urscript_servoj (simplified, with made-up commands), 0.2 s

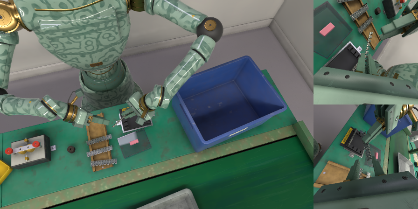R joints 52 34 -52 117 -132 71 -93, 473 -8 112, 19 75 -63, 64 39 66, 35. L joints 103 44 -112 105 -66 50 -26, 461 82 93, -16 -66 -74, -71 -44 55, 7. Torso joints 240. Base. Camera 831 98 930, -41 13 -90, 27 96 2
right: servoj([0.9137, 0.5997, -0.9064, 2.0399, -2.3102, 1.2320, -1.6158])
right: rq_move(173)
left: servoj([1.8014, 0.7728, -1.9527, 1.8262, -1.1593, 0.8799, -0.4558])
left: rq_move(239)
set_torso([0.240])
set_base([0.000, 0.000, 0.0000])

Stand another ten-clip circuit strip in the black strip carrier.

right: servoj([0.9329, 0.6215, -0.9025, 2.0397, -2.3250, 1.3147, -1.5106])
left: servoj([1.8233, 0.7908, -1.9825, 1.8668, -1.2365, 0.8753, -0.5220])
left: rq_move(255)
set_base([0.000, 0.000, -0.0001])
